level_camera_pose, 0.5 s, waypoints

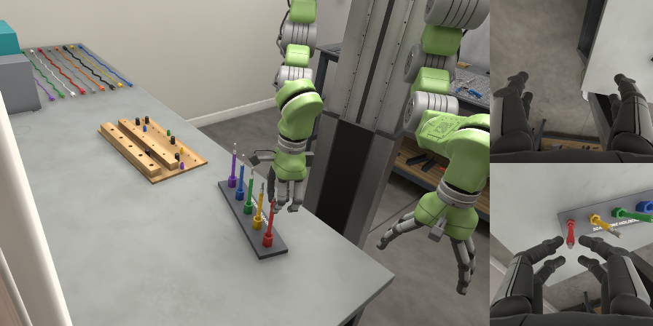R 127 522 649, 0 100 0, -18 0 98, 21, tips 18 -19 147, 18 19 146, -18 18 147, -18 -18 146. L 379 493 469, 0 100 0, -76 0 65, 126, tips 18 74 147, 18 -74 147, -18 -74 147, -18 74 147. Base. Camera 670, 4 54 84, 100 -8 0
R532630412500600500482500598021t500500500i500500500m500500500r500500500 L595623367500600500424500565126t500500500i500500500m500500500r500500500 B500500500

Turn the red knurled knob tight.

R529630415500600500408500538019t500503500i500498500m500497500r500502500
